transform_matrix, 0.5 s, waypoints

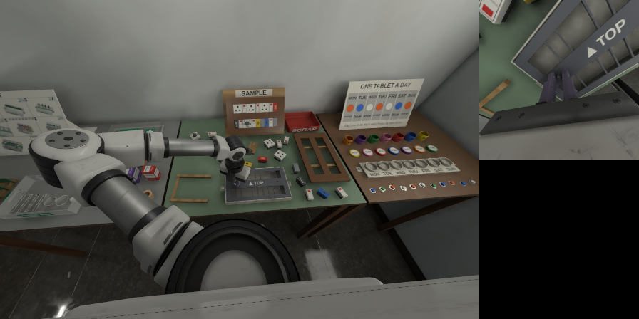R 584 -13 43, -1 1 -100, -49 -87 0, 14. Base. Head -4 53. Camera 244 -6 650, 61 -5 -79, -8 -100 0
matrix: 0.871 -0.491 -0.008 0.584 -0.491 -0.871 0.006 -0.013 -0.010 -0.002 -1.000 0.043; gripper: 0.014
base: 0.000 0.000 0.000
head: -0.076 0.917

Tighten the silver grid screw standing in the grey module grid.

matrix: 0.784 0.621 -0.007 0.584 0.621 -0.784 0.007 -0.012 -0.001 -0.010 -1.000 0.043
head: -0.079 0.917
